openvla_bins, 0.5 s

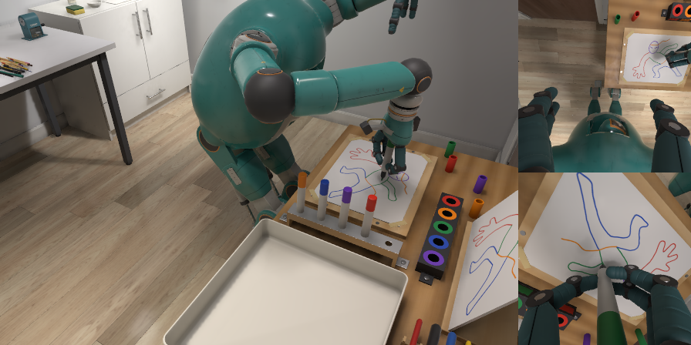R 299 -16 936, -1 74 68, -17 -67 72, 7, tips 0 -15 130, 12 10 131, -12 8 131. L 357 -386 997, 1 80 60, -51 52 -68, 126, tips 0 75 145, 12 -74 147, -12 -74 147. Base. Camera 1424, -1 -80 -60

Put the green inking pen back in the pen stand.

107 152 64 125 135 133 0 128 125 131 128 130 130 128 131 131 128 128 128 128 128 128 255 128 128 128 128 128 128 128 128 128 128 128 128
